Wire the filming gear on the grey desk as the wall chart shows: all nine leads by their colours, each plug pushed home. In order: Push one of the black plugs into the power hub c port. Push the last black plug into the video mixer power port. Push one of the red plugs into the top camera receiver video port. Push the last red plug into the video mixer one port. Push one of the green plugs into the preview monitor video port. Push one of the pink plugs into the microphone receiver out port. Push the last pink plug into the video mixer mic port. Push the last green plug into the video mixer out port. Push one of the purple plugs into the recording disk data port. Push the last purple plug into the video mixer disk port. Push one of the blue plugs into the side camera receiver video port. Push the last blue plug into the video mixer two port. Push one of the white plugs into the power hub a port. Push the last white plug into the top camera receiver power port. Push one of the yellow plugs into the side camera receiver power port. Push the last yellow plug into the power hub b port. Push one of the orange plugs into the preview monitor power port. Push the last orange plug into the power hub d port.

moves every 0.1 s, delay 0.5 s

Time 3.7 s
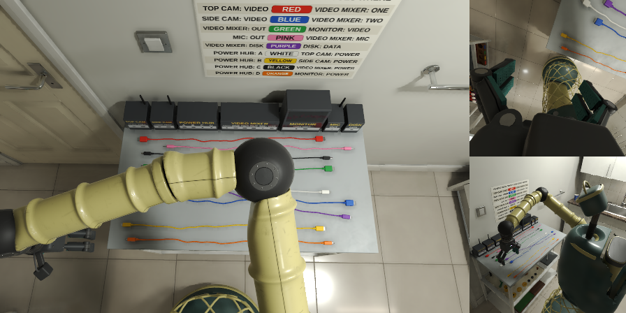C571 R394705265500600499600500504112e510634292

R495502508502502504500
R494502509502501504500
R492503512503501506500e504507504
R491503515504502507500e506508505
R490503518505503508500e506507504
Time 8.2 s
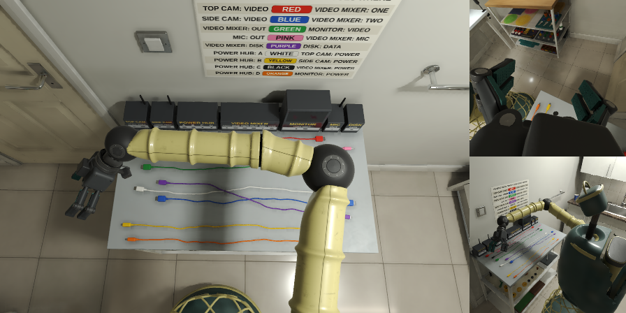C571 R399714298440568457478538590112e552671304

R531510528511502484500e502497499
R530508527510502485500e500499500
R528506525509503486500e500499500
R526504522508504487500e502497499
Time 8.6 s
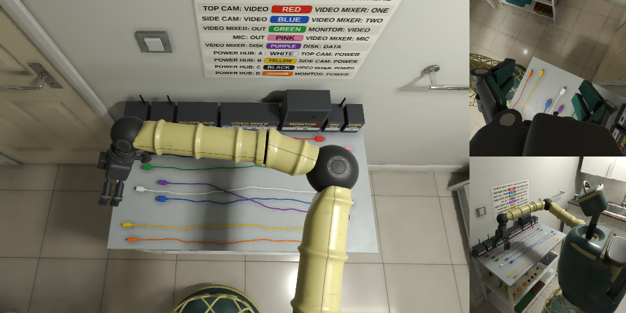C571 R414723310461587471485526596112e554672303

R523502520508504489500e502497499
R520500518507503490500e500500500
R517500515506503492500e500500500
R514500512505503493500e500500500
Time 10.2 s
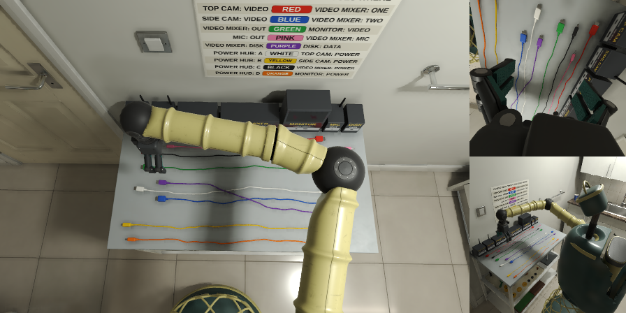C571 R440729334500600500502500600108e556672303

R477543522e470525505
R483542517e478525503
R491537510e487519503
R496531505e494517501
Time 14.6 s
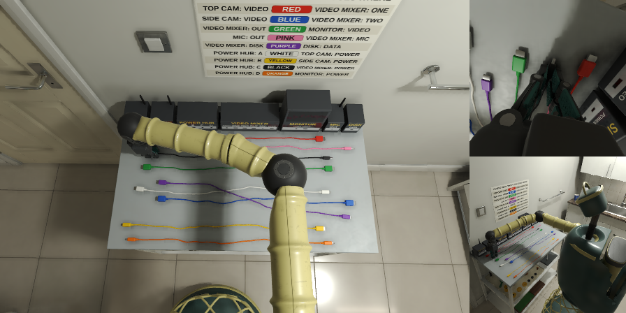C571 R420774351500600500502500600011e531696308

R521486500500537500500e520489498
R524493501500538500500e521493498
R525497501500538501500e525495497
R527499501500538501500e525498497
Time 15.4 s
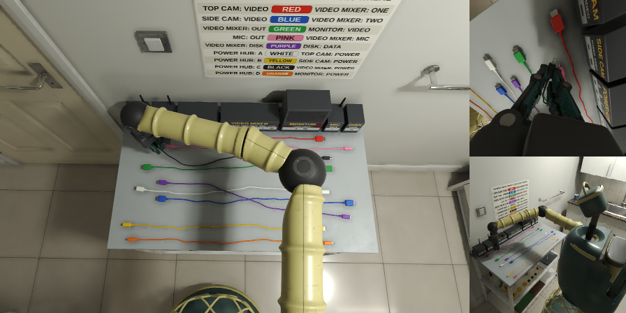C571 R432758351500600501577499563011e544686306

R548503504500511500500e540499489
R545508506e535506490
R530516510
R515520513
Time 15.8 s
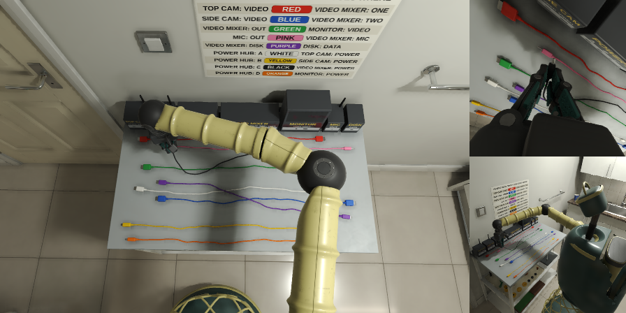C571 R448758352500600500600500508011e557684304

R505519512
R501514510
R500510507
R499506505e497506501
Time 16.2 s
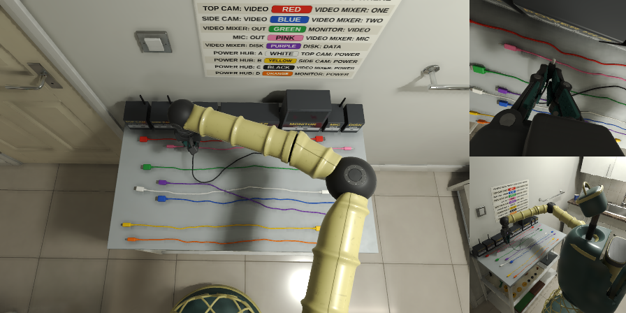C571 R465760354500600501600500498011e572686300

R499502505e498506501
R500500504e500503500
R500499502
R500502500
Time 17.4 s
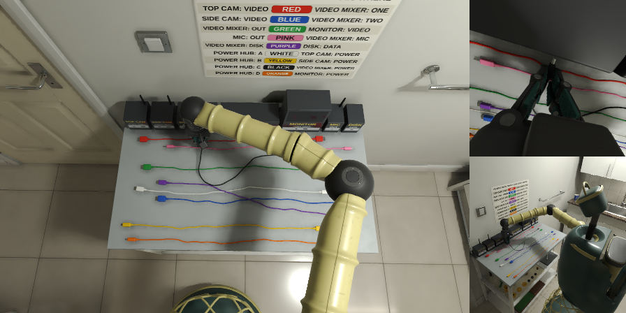C571 R467769361500600500600500499011e569690301

R499500508
R499500510
R500500510
R500500509
R500499507
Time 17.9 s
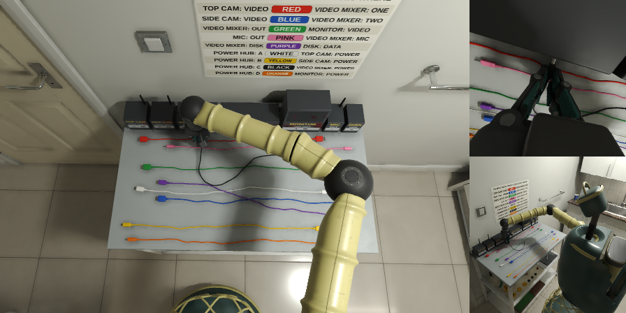C571 R467769363500600500600500499011e569690301

hold
R500499506
hold
R500499505
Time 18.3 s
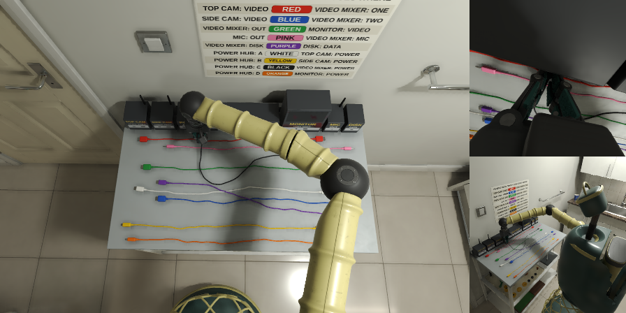C571 R467769366500600499600500499011e566690302

R500499504
R500499505
hold
R500499506
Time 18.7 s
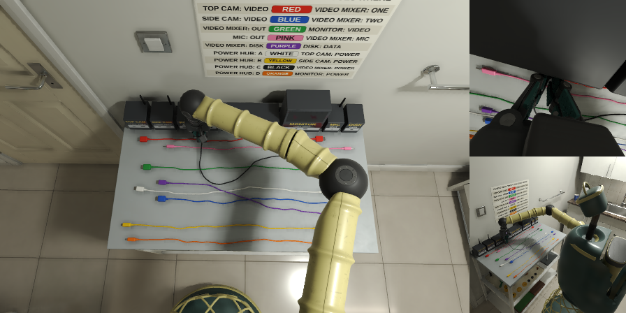C571 R467769367500600499600500499011e566690302

hold
hold
R500499503
R500499500501500500510
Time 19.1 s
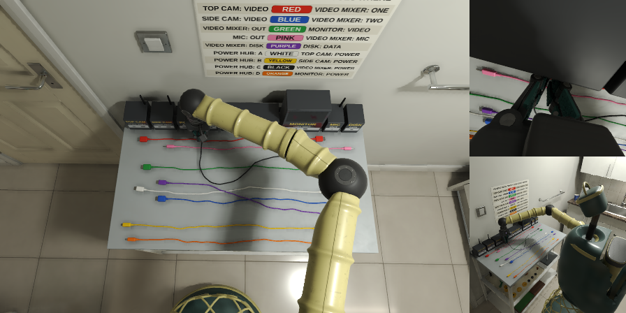C571 R467769367500600499600500499011e565690302

R500499499501500500506
R500500499
hold
R500498499
R500490496
R502481491500500500512e508491497
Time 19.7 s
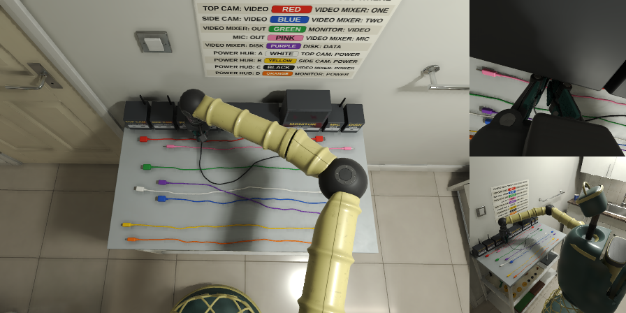C571 R467769367500600500600500499018e566690302

R513475486500503500500e519488493
R527475485500508500500e531486488
R543483487500514500500e541489483
R554493488499518500500e547495479
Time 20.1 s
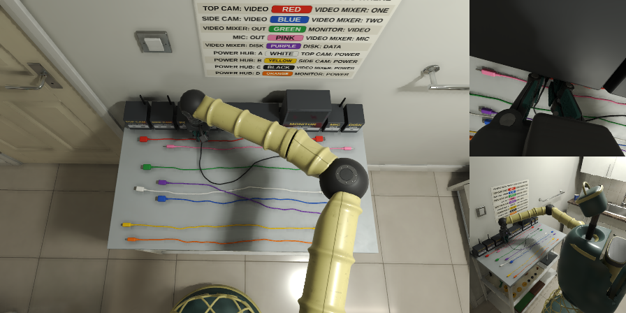C571 R467769367500600500600500499017e567689302

R559499490499521500500e550499475
R560499491500524500500e547498474
R560500491500526500500e544499473
R559499491499528500500e543500471
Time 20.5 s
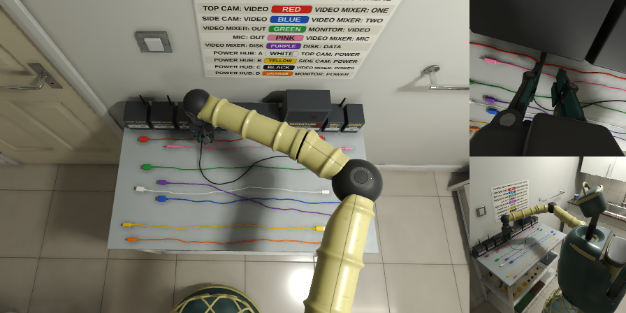C571 R479758361500600501599500487029e579683297

R559501490499529500500e540499470
R559500490500529500500e539499468
R559499491500529500500e537501467
R559499491499528500500e535501466
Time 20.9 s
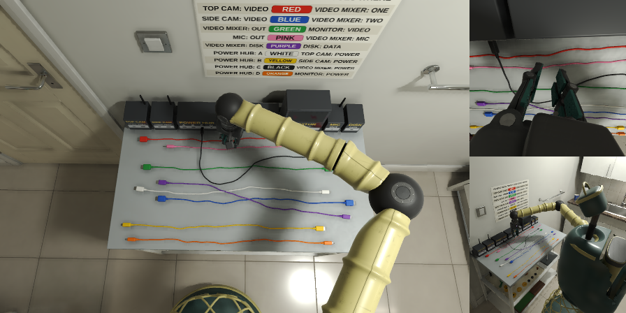C571 R502758357500600501591500458029e601682285

R559500490499527500500e533503466
R558500491500526500500e531502465
R558500491500524499500e527503467
R556500490500522499500e525506467
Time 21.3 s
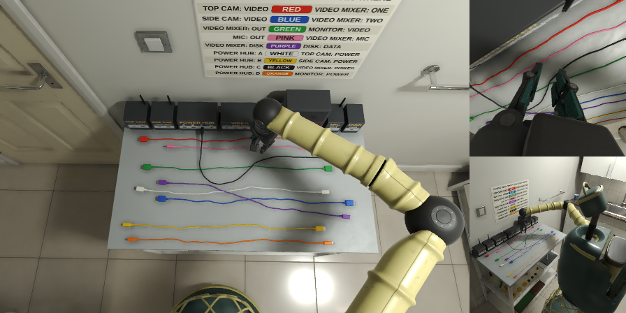C571 R528758353500600501563501423029e619682271

R551503492500518500500
R543509493500514500500
R529516495500509499500
R516521497500506499500
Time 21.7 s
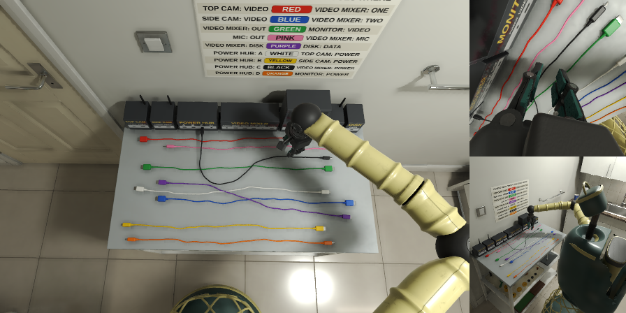C571 R555758349500600500527501404029e633684256

R506519499
R501514500
R499508500
hold
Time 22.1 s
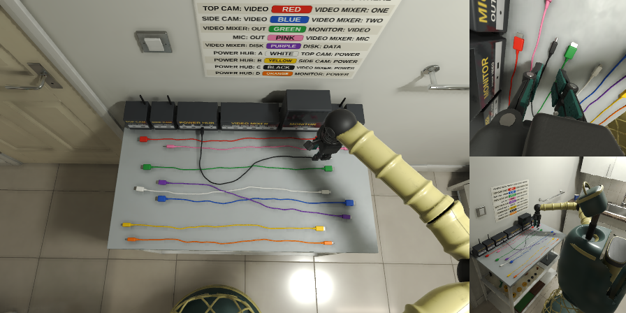C571 R576761346500600501501501400029e640686245

hold
hold
hold
hold
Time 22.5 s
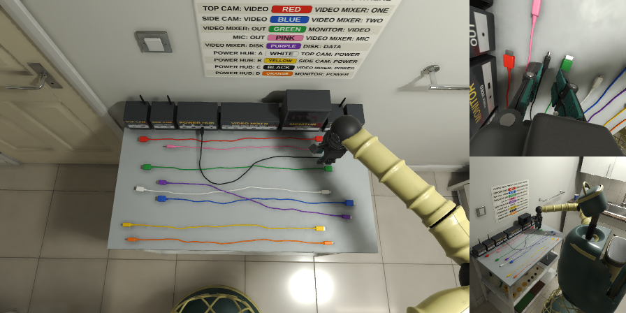C571 R579769345500600500498500400029e640688245

R499499499
hold
R499499500
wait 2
R499500500500500500491
R499501501e499504502
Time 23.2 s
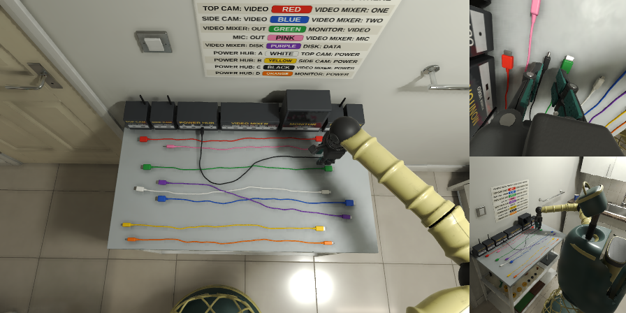C571 R578768345500600500498500400029e640687245

R499503502500501500500
R499504503
R499504503
R499504503500501500500
R499504503
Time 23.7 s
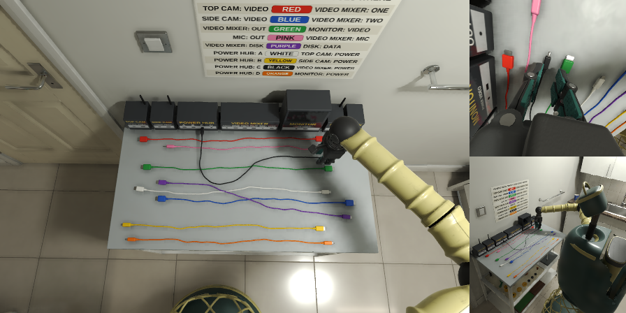C571 R578769346500600500498500400020e640688245

R500504502
R500505502
R499505501
R499505500
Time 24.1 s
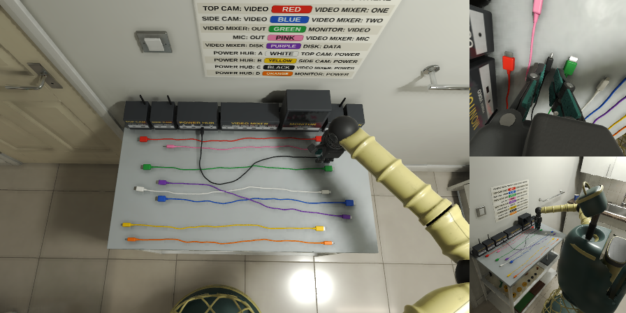C571 R578771347500600500496500400020e639689246

R499504500
R500504500
R500505500
R499505499
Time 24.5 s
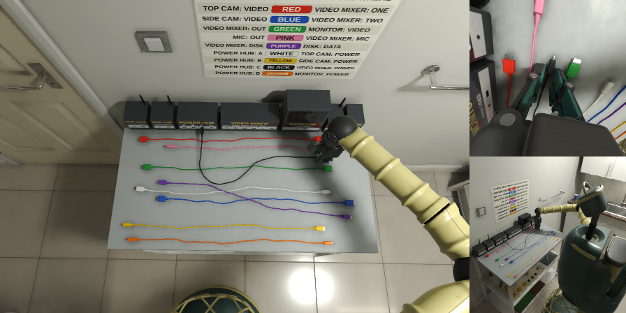C571 R578773348500600500496500400020e639689247

R499505499
R499499500
hold
hold
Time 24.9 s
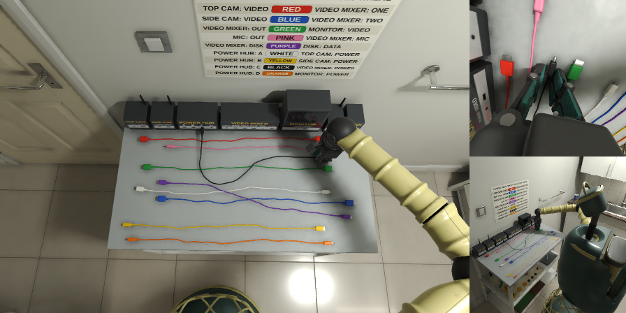C571 R578776348500600500496500400020e639690248

hold
hold
hold
R500500500500501500480
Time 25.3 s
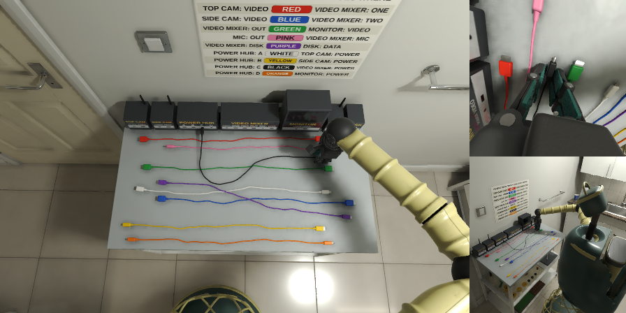C571 R578776348500600500496500400020e638690248

hold
hold
R499499499
hold
hold
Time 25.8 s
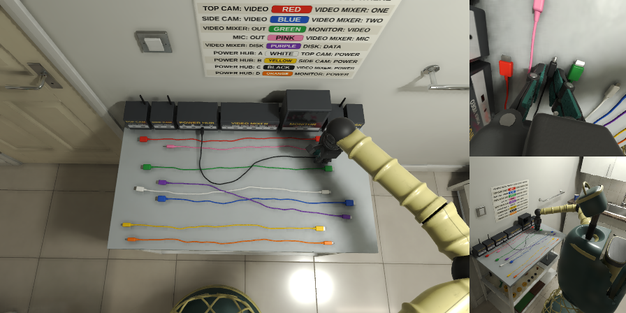C571 R578776348500600500495500400014e638690248

R499498500
R499491500
R499482500500499500500
R497471500500495500500
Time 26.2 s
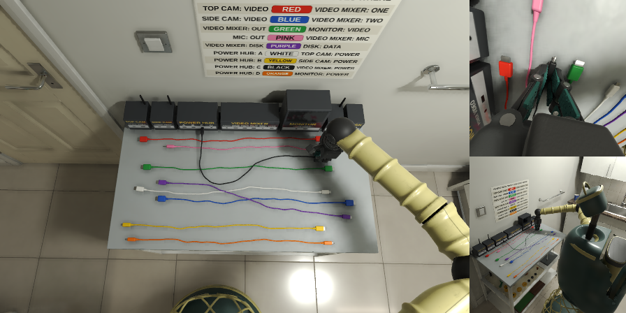C571 R578776348500600500495500400011e639690248

R491465500500490500500e500491499
R474468501499484499500e493492510
R457477501499479499500e486491520
R445487503499474499500e480492528
R441496502500471500500e478495529
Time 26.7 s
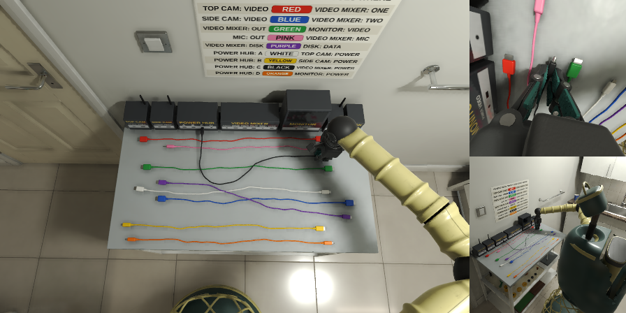C571 R578770348500600500497500400011e639687247

R440500502500469500500e475496531
R440500502500467500500e473499532
R440500502499466501500e471499532
R440500502500466501500e469498531
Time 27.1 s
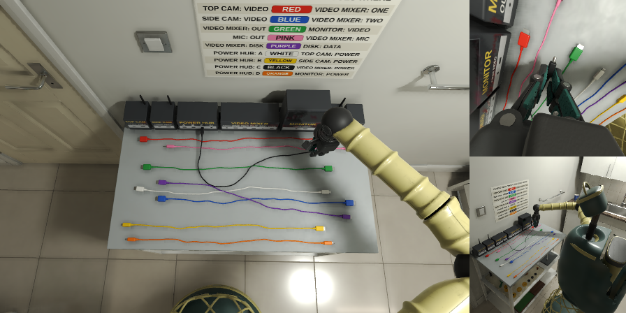C571 R564758349500600500524500403011e633683254

R440500502500467500500e468499530
R440499502500469500500e464499531
R442500502500472500500e465499528
R444501503500475500500e463501527
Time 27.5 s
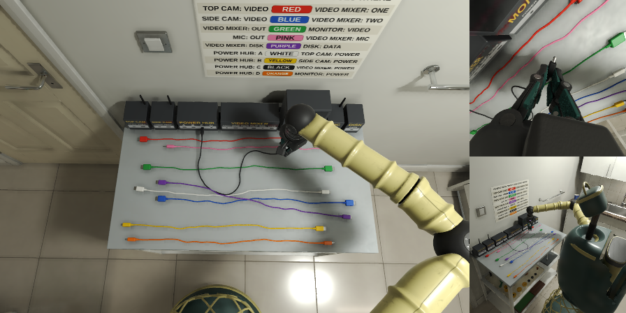C571 R535758350500600500572499431011e621682268

R452505506500479501500e465503524
R461511508500484501500e469506520
R477517511501490500500e478510514
R492521512501495500500
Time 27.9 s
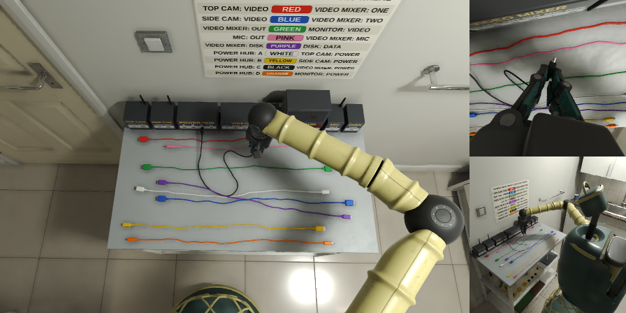C571 R509758350501600500596499472011e605682282

R499517511500498501500
R501512508
R500507506
R500504505
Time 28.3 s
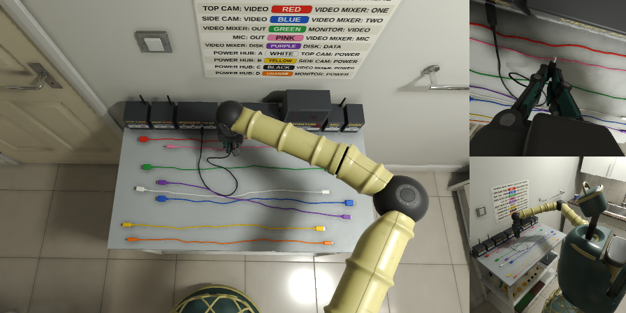C571 R492761353500600499600500496011e591684291

R500502504
R500501503
R500500502
R500500501
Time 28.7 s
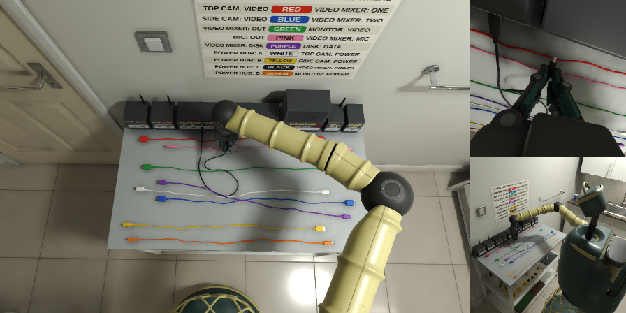C571 R491768358500600499600500499011e589687293

hold
hold
R500499500
hold
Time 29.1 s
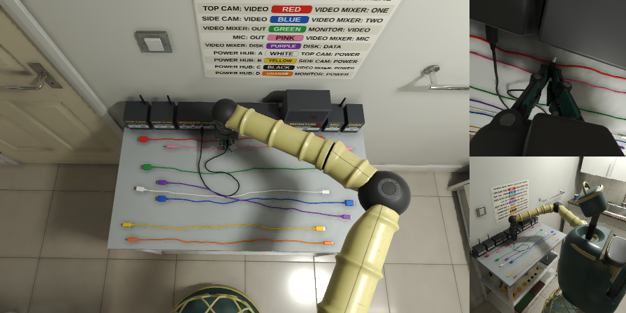C571 R491769359500600499600500499011e588687293

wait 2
R499499502
R497499505
R497499508
R498500510
R499500510
R500500510
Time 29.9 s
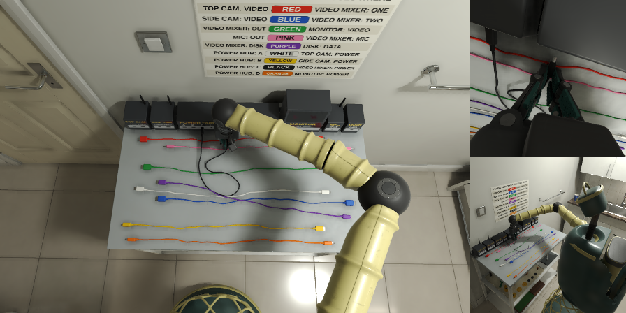C571 R491769360500600499600500499011e588687293

R501499510
R501499509
R501499507502500500500
hold
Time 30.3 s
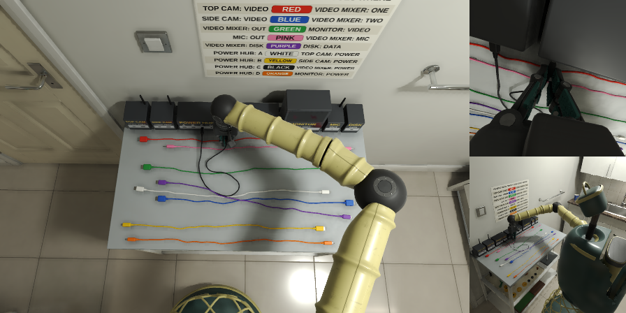C571 R490769363500600499600500499011e585687295

R501499504
R501499505
hold
R501499506
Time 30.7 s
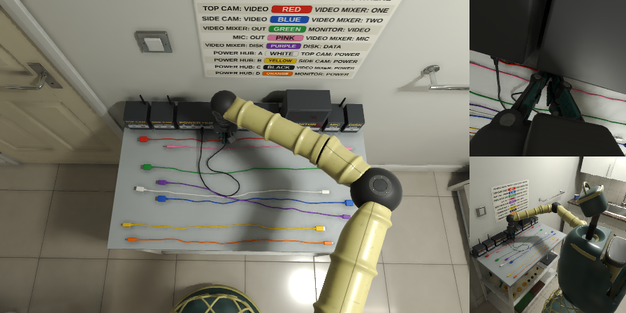C571 R490769366500600498600500499011e584687295

hold
hold
R501499503
R501499501502500500510
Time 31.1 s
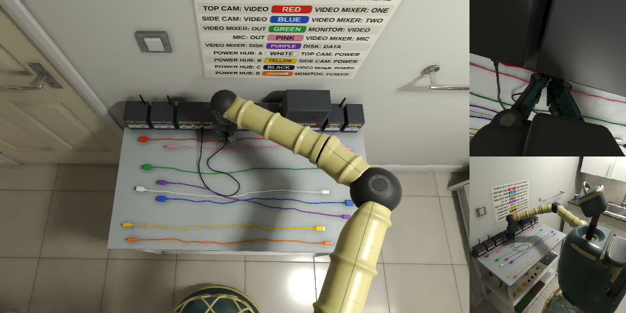C571 R490769366500600498600500500011e584687295

R500499500502500500506
R500499500
hold
R500498499
R500491496
R498482493500499500516
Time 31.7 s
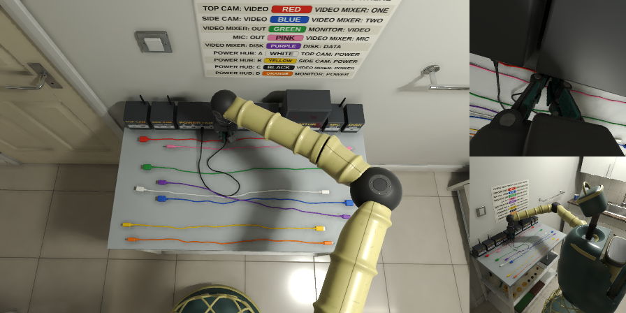C571 R490769366500600500600500500021e584686295

R487476490500495499500e496490501
R474475489499489499500e487491505
R458483494499480499500e473493511
R448492498500473500500e461498516
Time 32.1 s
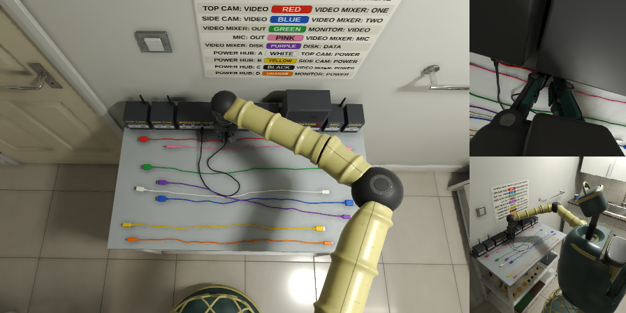C571 R490769366500600500600500500017e585685295

R445499499500468499500e457502516
R448500500500466499500e456504515
R450500500500465500500e460506512
R451500499501465500500e461505510
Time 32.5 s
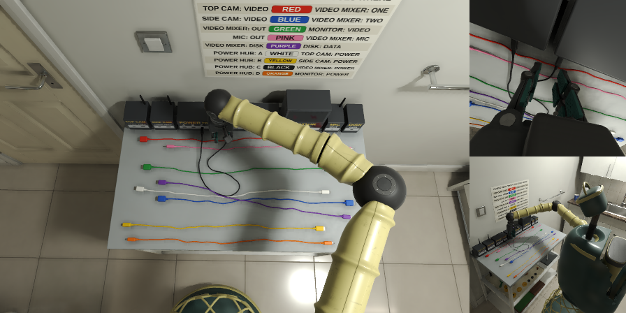C571 R483759362500600500599500512033e579681297

R451500500501465500500e458503509
R451500501500466500500e458504507
R449500502500467500500e454505506
R449501503501468500500e452508505
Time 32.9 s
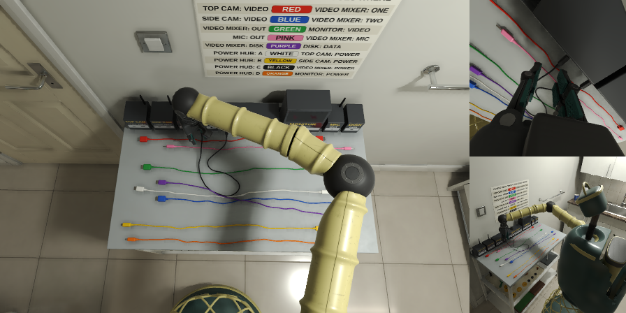C571 R457758362501600500577499564033e560683303

R453505503501473500500e457508502
R460510503501479500500e460508501
R473517503501486500500e472512500
R485521503501492501500e485513500
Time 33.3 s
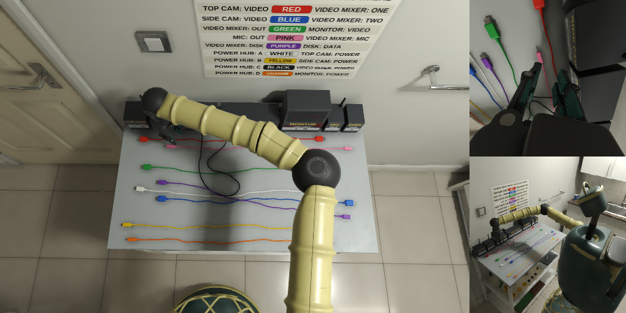C571 R434758362501600500534500594033e540685307

R495519504e495512500
R500514503501499500500
R500508501
hold
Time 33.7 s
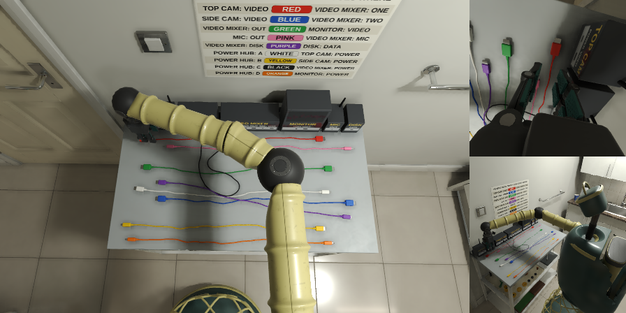C571 R418761363501600501503499600033e522689307

hold
hold
R501508502500501501496
R502516503500502501500
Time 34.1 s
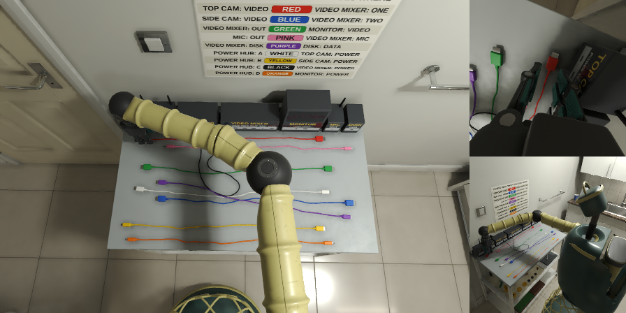C571 R416769365501600501498499600033e520693307

R502517502
R501511501
R500505499
R500501498499500500496e502505501
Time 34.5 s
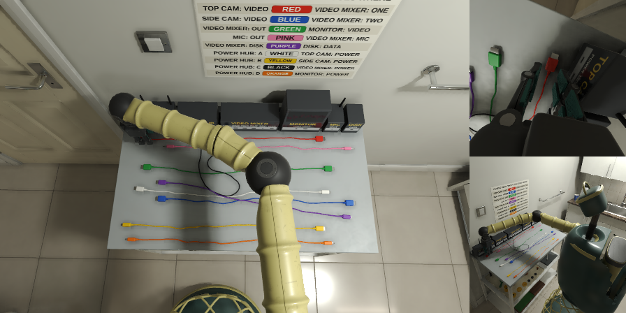C571 R415769365500600502498498600033e520693307

R500501499
R500502500499500500500
R500501500
R500502499500500500475
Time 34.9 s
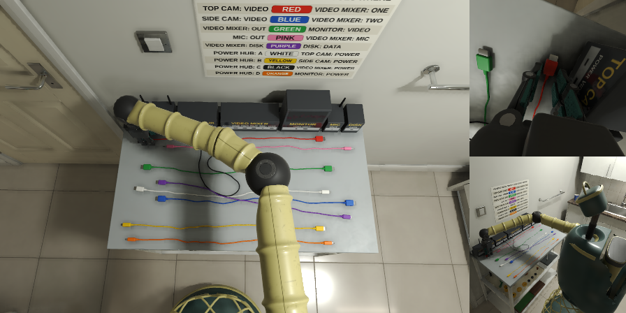C571 R416775366500600502500498600029e520696307

hold
hold
hold
hold
